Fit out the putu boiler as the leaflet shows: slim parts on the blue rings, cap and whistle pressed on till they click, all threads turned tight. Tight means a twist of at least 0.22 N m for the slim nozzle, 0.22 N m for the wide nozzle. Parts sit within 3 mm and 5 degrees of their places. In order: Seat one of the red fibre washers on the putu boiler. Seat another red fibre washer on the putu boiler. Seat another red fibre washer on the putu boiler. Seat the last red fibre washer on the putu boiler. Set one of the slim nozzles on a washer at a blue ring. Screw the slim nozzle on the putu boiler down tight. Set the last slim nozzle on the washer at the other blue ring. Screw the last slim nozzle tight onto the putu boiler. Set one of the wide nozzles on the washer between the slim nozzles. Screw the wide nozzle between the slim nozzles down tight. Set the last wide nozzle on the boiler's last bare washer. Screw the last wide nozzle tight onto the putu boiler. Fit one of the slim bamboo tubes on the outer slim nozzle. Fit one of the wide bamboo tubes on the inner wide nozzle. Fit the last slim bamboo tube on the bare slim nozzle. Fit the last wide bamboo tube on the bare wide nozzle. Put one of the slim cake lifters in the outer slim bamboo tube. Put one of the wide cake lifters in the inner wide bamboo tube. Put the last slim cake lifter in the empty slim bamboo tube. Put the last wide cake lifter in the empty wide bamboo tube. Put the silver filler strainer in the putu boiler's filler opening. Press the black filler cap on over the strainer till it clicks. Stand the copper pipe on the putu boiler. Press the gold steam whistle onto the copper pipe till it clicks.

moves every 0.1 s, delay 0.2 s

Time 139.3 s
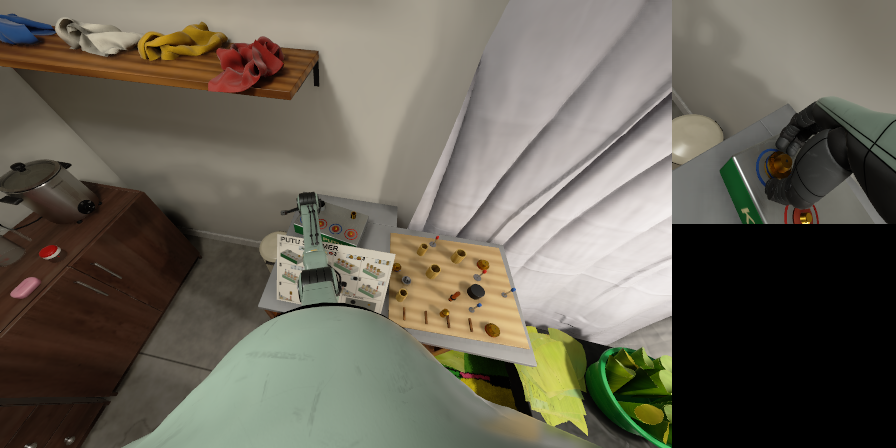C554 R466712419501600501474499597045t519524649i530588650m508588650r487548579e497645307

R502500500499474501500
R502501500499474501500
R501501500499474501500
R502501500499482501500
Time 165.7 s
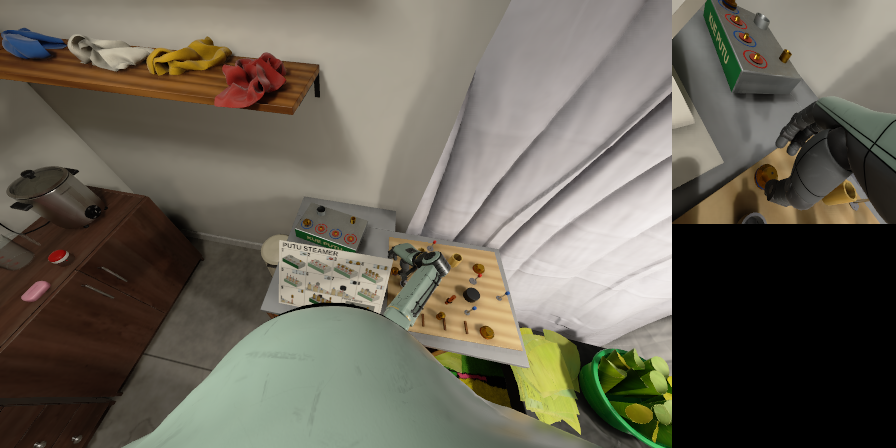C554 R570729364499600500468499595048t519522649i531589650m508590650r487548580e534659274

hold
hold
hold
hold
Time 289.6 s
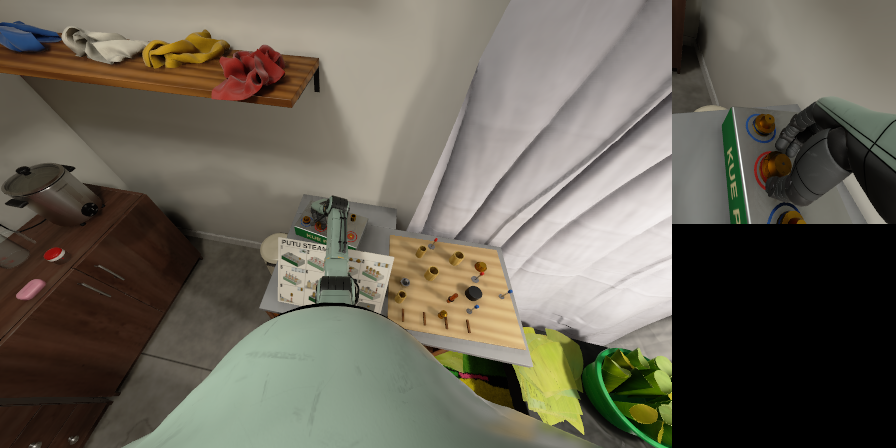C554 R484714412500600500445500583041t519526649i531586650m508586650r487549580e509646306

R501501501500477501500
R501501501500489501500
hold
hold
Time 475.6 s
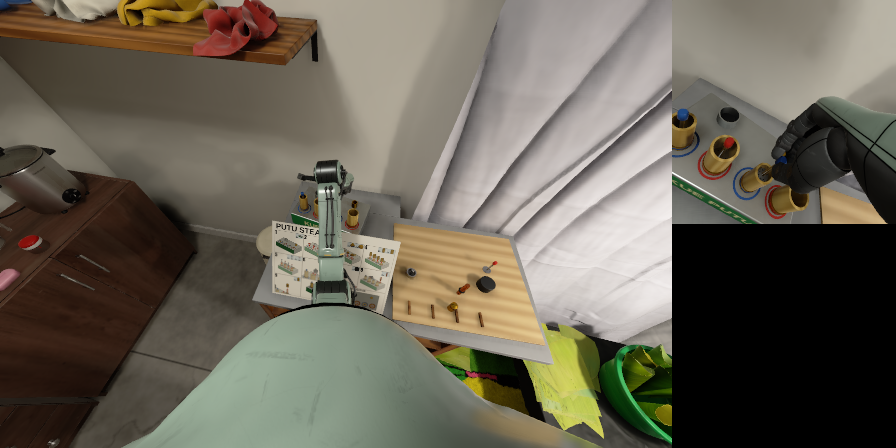C554 R502666405500600500536500593002t519546648i531568650m508566650r487552568e504650300

R501515500
R501511500
R501507500
hold
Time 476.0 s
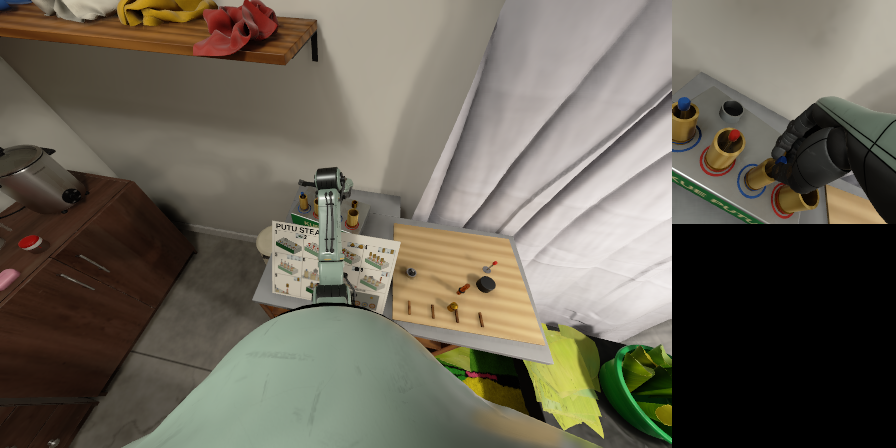C554 R501673405500600500536500593002t519546648i531568650m508566650r487552568e504652297

hold
hold
R501501500500501500500t500503500i500498500m500499500
Rt500501500i500499500m500499500
R502501501500501500500t500499500i500501500m500501500
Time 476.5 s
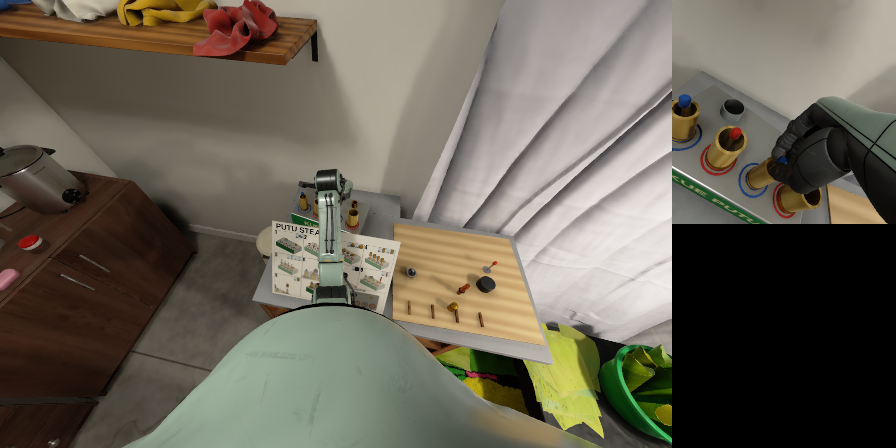C554 R501673405500600500536500593002t519546648i531568650m508566650r487552568e504652297

R502502501
R501502500500501500500t500499500i500502500m500502500
R501500500499502500500t500499500m500502500
R502495500t500495500i500505500m500506500
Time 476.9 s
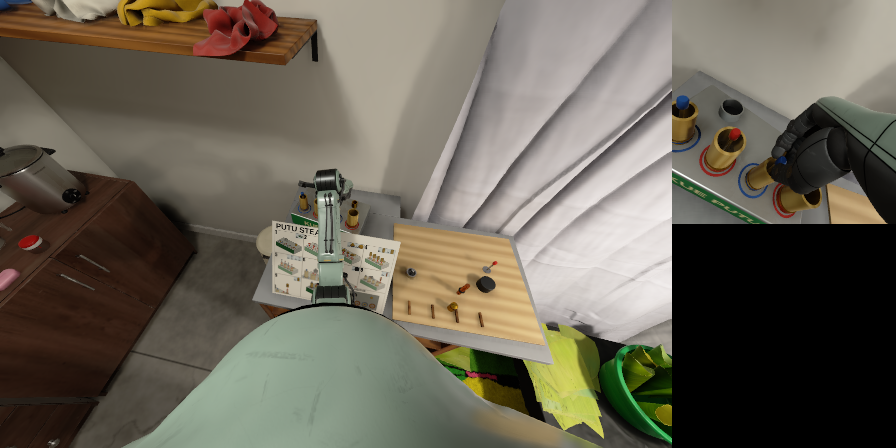C554 R501673405500600500538500593005t519544648i531570650m508566650r487552568e504652297

R504489500t500491500i500509500m500511500r500498505
R509486498500501500500i500507500r500497508
R517486496m500506500r500497508
R528493493500503500500r500499506
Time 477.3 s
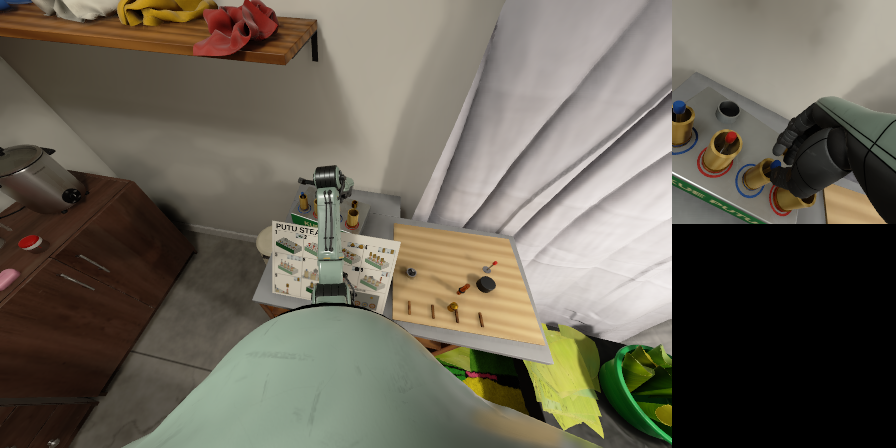C554 R502669404500600500540500592018t519538649i531576650m508575650r487550570e504651298

R538500491500505500500r500500504
R545504489499505500500r500500503
R551505488500506500500
R552507487500507500500t500499500
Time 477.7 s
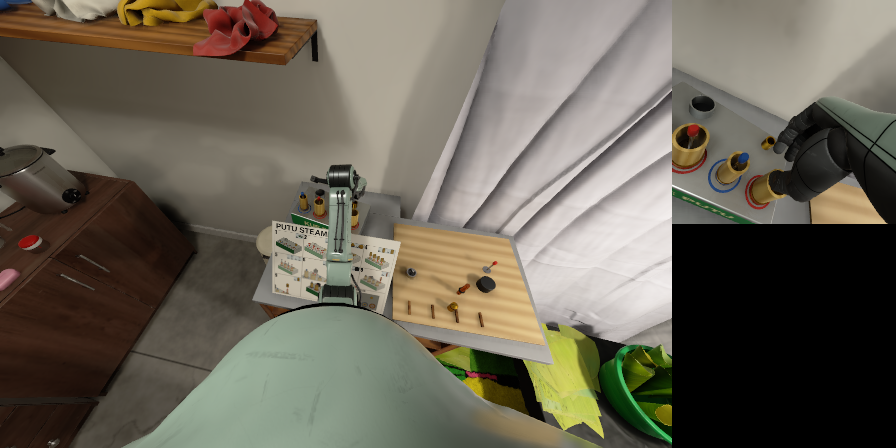C554 R518667400500600500545500589024t519535649i531578650m508578650r487549579e510652297

R552508486499506500500
R552508486500506500500
R551509486500506500500
R551509486500506499500
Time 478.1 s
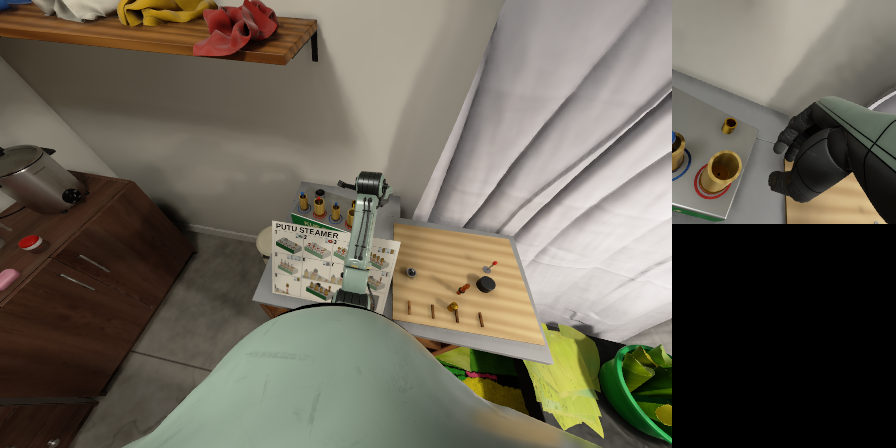C554 R538669395499600500553500585025t519534649i531578650m508578650r487548579e516653294

R551510485500507499500
R551510485500507500500
R551510485499506500500
R551510485500506499500
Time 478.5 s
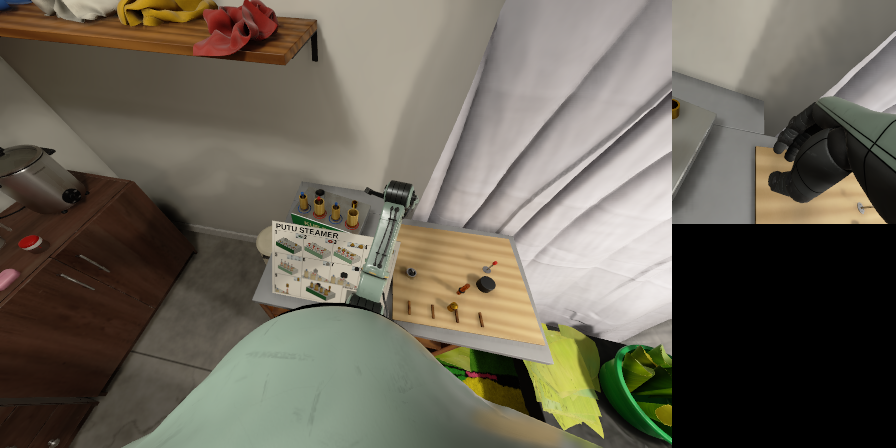C554 R564673387499600500562500578025t519534649i531578650m508578650r487548579e525654289

R550510485500506499500
R550510484500506499500
R551510484500506499500
R551511484500506499500
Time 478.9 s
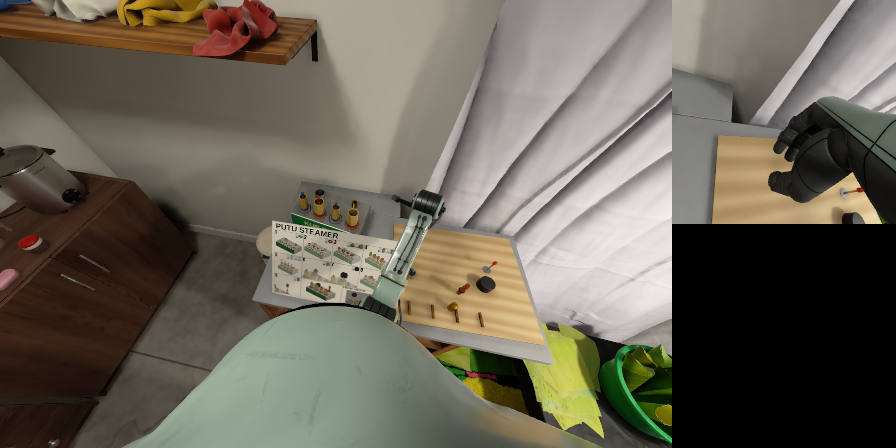C554 R586677380499600500569500572025t519534649i531578650m508578650r487548579e533653287

R550511484500506500500
R550511484500506500500
R551510484500506499500
R550511483500507499500
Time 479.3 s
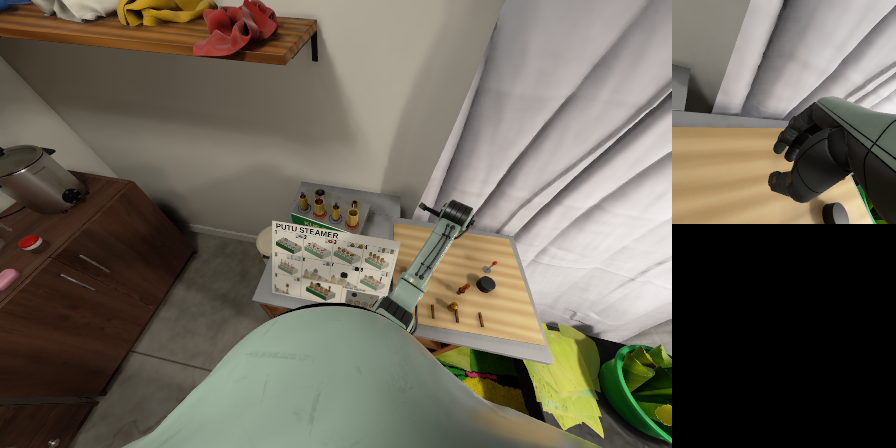C554 R608681373499600500575501566025t519534649i531578650m508578650r487548579e542650287

R550511483500507499500
R550511482500506499500
R550510483500506499500
R550511484500506499500
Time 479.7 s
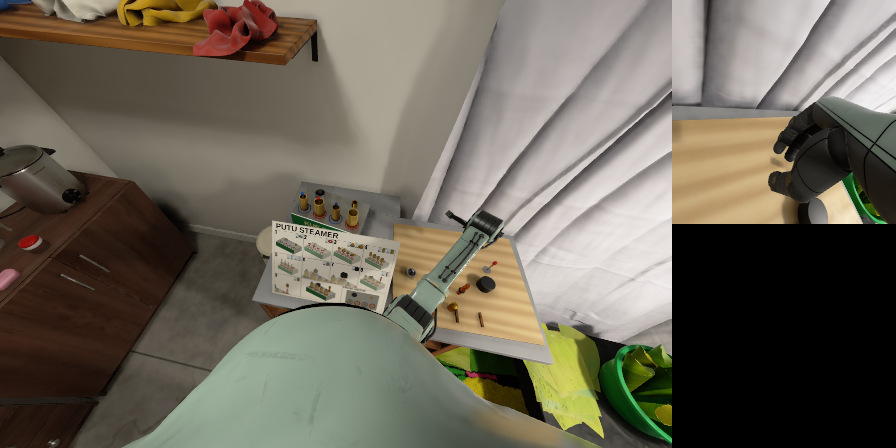C554 R630685364499600500582501558025t519534649i531578650m508578650r487548579e552646286

R548511484500505499500
R542511486500505499500
R535510490500504499500
R525509494500503499500
